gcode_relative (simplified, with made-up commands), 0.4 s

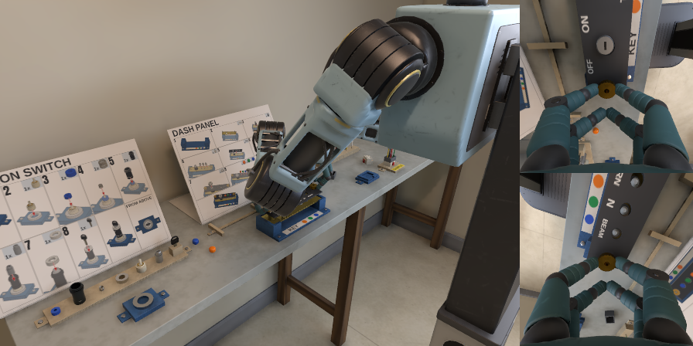R 440 -165 905, 2 -6 -100, 95 32 0, 17, tips 19 -16 130, 19 18 131, -19 7 127, -19 -6 127. L 440 67 905, 1 6 -100, -100 6 0, 17, tips 19 17 130, 19 -16 130, -19 -7 127, -19 6 127. Base. Camera -182 717 1454, 63 -64 -44, -71 -71 1

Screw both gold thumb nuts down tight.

T1 G91 G1 X-14.5 Y2.1 Z0.1 A0.0 B-0.2 C-47.1 S2.3
T2 G91 G1 X12.5 Y-7.7 Z-0.1 A0.1 B0.0 C-47.2 S2.8
